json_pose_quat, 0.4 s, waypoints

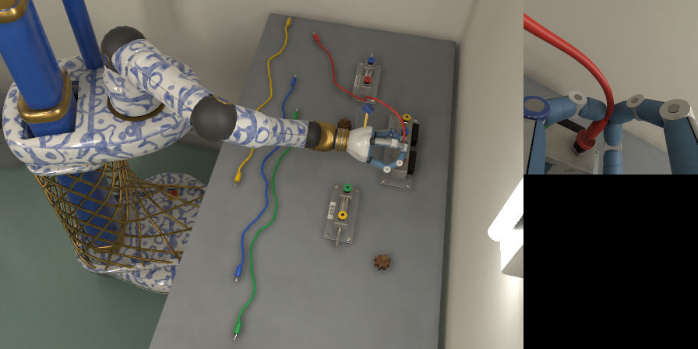R 718 -267 97, 93 -36 2, -36 -93 9, 3, tips 0 -13 131, 5 3 131, -7 6 129. Base. Camera 249 -1044 1174, 8 57 -82, 99 -13 0
{"arm": {"position": [0.718, -0.267, 0.097], "rotation": [0.162, 0.694, -0.095, 0.695], "gripper": 0.003, "thumb": [0.000, -0.013, 0.131], "index": [0.005, 0.003, 0.131], "middle": [-0.007, 0.006, 0.129]}, "base": [0.000, 0.000, 0.000]}

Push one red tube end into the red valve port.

{"arm": {"position": [0.718, -0.267, 0.092], "rotation": [0.163, 0.694, -0.095, 0.695], "gripper": 0.023, "thumb": [0.000, 0.011, 0.111], "index": [-0.024, -0.014, 0.093], "middle": [0.019, -0.011, 0.098]}}
